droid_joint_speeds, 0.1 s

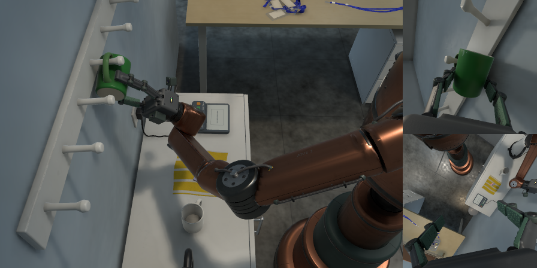R joints 128 34 -78 75 129 -102 73, 508 48 1621, 0 0 -100, 0 100 0, 138. L joints 36 55 -58 66 -64 -97 -132, 643 571 1410, 40 60 70, 61 39 -69, 76. Torso joints 691. Camera 15 833 2076, 44 -39 -81, -68 -73 -2

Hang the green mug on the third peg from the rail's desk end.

[0.00, 0.00, 0.00, 0.00, 0.00, 0.00, 0.00, 0.00, 0.00, 0.00, 0.00, 0.01, 0.00, -0.01, 0.00, 0.29, 0.000]
